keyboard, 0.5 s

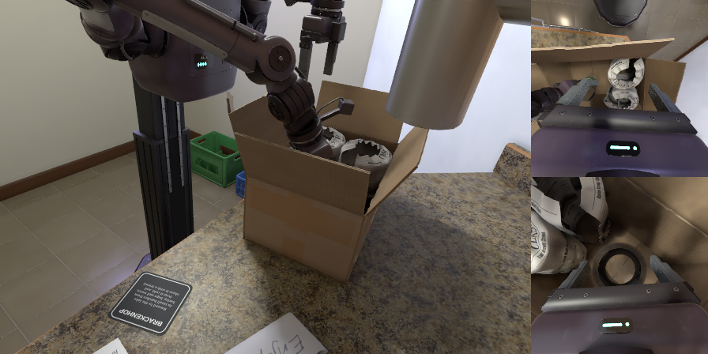R 162 362 590, 50 86 13, 24 0 -97, 110. L 132 184 766, 0 100 0, 59 0 80, 110. Camera 1414, 4 52 85, 100 -8 0

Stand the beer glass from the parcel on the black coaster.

R> d5 f15 w1 x6
